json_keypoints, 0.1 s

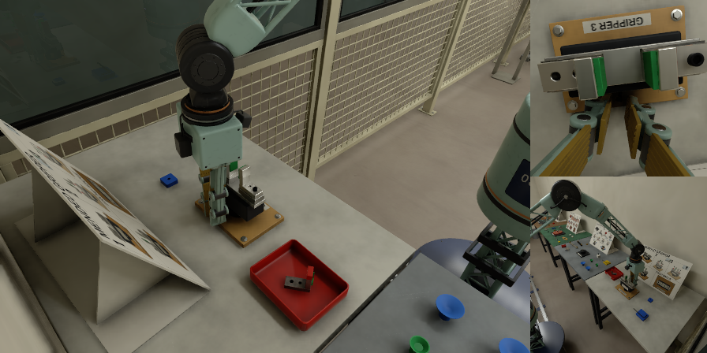R 834 -432 37, 0 0 -100, 25 97 0, 20. Camera 1172 64 635, -53 -55 -64, -73 68 3
{"arm": {"points": [834.1, -432.6, 156.7, 829.4, -451.8, 36.7, 839.6, -413.1, 36.8]}}

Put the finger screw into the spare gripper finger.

{"arm": {"points": [834.3, -433.9, 154.7, 829.1, -453.1, 34.7, 840.2, -414.7, 34.8]}}
